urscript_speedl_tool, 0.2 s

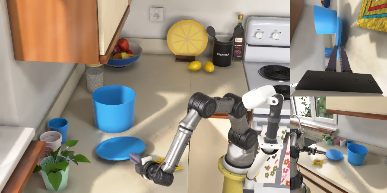R -43 1056 1476, -47 24 85, 12 97 -21, 9. Camera 1101, 0 47 88, 100 -1 0

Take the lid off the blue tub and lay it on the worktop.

speedl(in_tool([0.000, 0.070, 0.004, 0.00, 0.00, 0.00]), a=5)
rq_move(254)
